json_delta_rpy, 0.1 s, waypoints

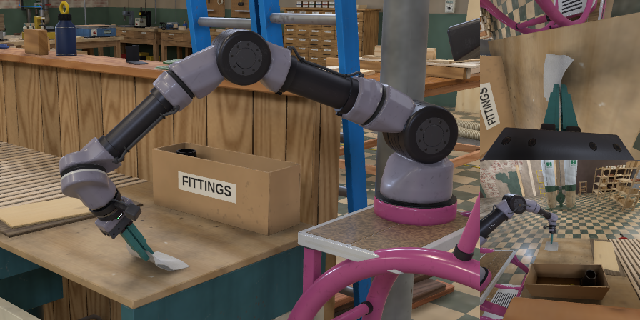R 600 370 34, -4 -58 -81, 6 81 -58, 3. Camera -566 1302 574, 67 -71 -22, -72 -69 0

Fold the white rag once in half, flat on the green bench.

{"arm": {"position": {"x": 0.4, "y": 19.4, "z": -11.8}, "rotation": {"roll": -4.4, "pitch": 0.3, "yaw": 0.0}, "grip": 0.04}}
